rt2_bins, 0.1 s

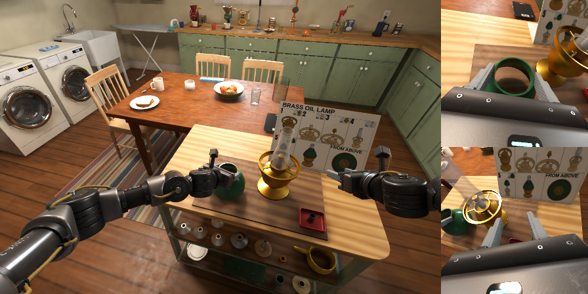R 572 -361 249, 82 10 -57, 12 -99 0, 50. L 680 -13 134, 75 -40 -53, -48 -88 0, 79. Camera 135 2 725, 76 2 -65, 2 -100 0

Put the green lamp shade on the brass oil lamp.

0 128 128 128 128 128 128 139 128 128 147 128 128 128 94
